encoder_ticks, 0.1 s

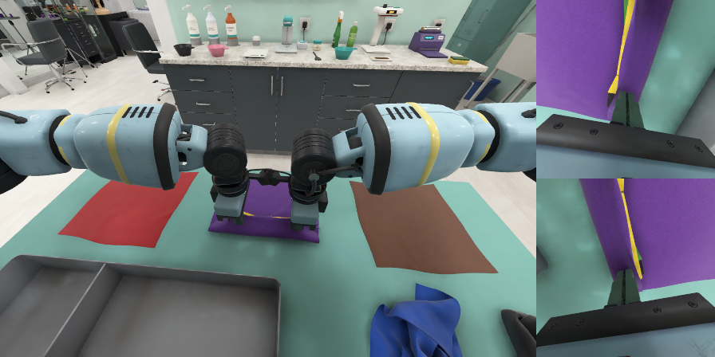R joints 131 24 -107 109 -85 75 -1, 452 -72 856, 1 0 -100, 99 -11 1, 2. L joints 129 24 -104 105 95 -77 -17, 469 71 854, 0 -1 -100, -99 11 0, 2. Torso joints 359. Base. Head 0 46. Camera 211 0 1261, 70 0 -72, 0 -100 0
3544,2326,828,3294,1080,2899,2039,2,3511,2324,859,3246,3124,1171,1858,2,359,0,0,2048,2048,2570

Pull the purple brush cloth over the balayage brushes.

3542,2326,828,3294,1078,2898,2039,6,3511,2323,859,3245,3124,1171,1857,6,359,0,0,2048,2047,2570
